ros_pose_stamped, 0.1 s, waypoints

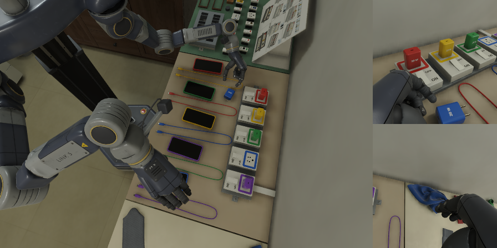R 592 1 379, 0 0 -100, 100 0 0, 96, tips 15 -12 123, 21 106 124, 4 106 125, -13 107 122, -28 104 102. L 410 512 65, 17 -62 -77, -96 -26 0, 31, tips 15 -15 124, 15 -79 125, 6 -43 74, -10 -40 66, -21 -39 59. Base. Camera 679 1 920, -28 22 -93, 69 72 -4
right_pose: {position: {x: 0.5923, y: 0.0006, z: 0.3794}, orientation: {x: -0.707, y: -0.707, z: 0.002, w: 0.000}}
right_gripper: {position: 0.0960}
right_thumb: {thumb_x: 0.0149, thumb_y: -0.0120, thumb_z: 0.1231}
right_index: {index_x: 0.0211, index_y: 0.1056, index_z: 0.1242}
right_middle: {middle_x: 0.0039, middle_y: 0.1063, middle_z: 0.1253}
right_ring: {ring_x: -0.0126, ring_y: 0.1067, ring_z: 0.1216}
right_little: {little_x: -0.0281, little_y: 0.1043, little_z: 0.1022}
left_pose: {position: {x: 0.4098, y: 0.5124, z: 0.0649}, orientation: {x: 0.747, y: -0.571, z: 0.271, w: 0.206}}
left_gripper: {position: 0.0315}
left_thumb: {thumb_x: 0.0148, thumb_y: -0.0147, thumb_z: 0.1241}
left_index: {index_x: 0.0147, index_y: -0.0790, index_z: 0.1250}
left_middle: {middle_x: 0.0059, middle_y: -0.0433, middle_z: 0.0742}
left_ring: {ring_x: -0.0097, ring_y: -0.0403, ring_z: 0.0660}
left_little: {little_x: -0.0209, little_y: -0.0394, little_z: 0.0593}
base: {forward: 0.0000, left: 0.0000, turn_left: 0.000}

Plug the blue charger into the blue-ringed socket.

right_pose: {position: {x: 0.5929, y: -0.0001, z: 0.3790}, orientation: {x: -0.707, y: -0.707, z: 0.001, w: 0.000}}
left_pose: {position: {x: 0.4168, y: 0.5085, z: 0.0569}, orientation: {x: 0.747, y: -0.571, z: 0.271, w: 0.206}}
left_gripper: {position: 0.0319}
left_thumb: {thumb_x: 0.0148, thumb_y: -0.0145, thumb_z: 0.1245}
left_index: {index_x: 0.0151, index_y: -0.0794, index_z: 0.1254}
left_middle: {middle_x: 0.0059, middle_y: -0.0441, middle_z: 0.0741}
left_ring: {ring_x: -0.0098, ring_y: -0.0406, ring_z: 0.0664}
left_little: {little_x: -0.0208, little_y: -0.0394, little_z: 0.0590}
